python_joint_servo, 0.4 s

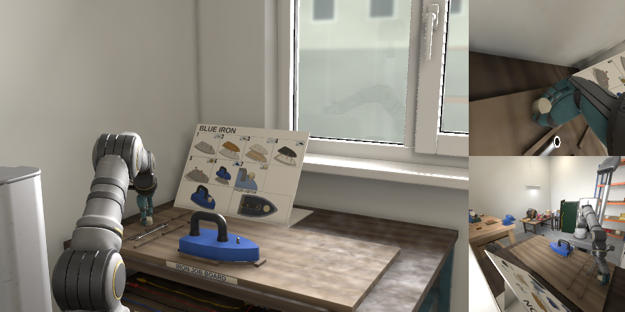R joints -19 41 8 70 -8 32 3, 603 264 33, 0 0 -100, 90 43 0, 31, tips 13 17 104, 17 61 106, 4 61 105. Torso joints 422. Base. Camera -578 -574 498, 89 42 -19, 42 -91 -1
arm.servo_j([-0.339, 0.712, 0.140, 1.228, -0.132, 0.564, 0.053])
arm.gripper.move(0.031)
arm.move_thumb(0.013, 0.017, 0.104)
arm.move_index(0.017, 0.061, 0.106)
arm.move_middle(0.004, 0.061, 0.105)
torso.move(0.422)
base.move(0.000, 0.000, 0.000)

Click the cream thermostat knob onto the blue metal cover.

arm.gripper.move(0.020)
arm.move_thumb(0.014, 0.028, 0.102)
arm.move_index(0.017, 0.051, 0.104)
arm.move_middle(0.003, 0.056, 0.104)
